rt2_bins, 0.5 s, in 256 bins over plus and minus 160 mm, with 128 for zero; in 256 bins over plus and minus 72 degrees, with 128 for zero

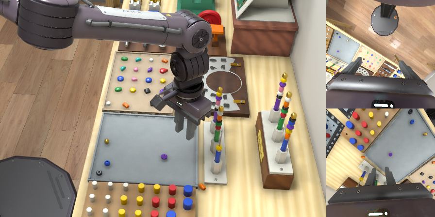R 466 -521 131, 1 0 -100, -34 94 0, 25. L 304 -53 413, 0 0 -100, 0 100 0, 110. Base. Camera 85 -1170 922, 32 65 -69, 90 -43 2

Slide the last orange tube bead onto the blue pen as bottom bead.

0 175 89 164 128 128 128 197 128 128 128 128 128 128 0 128 128 128
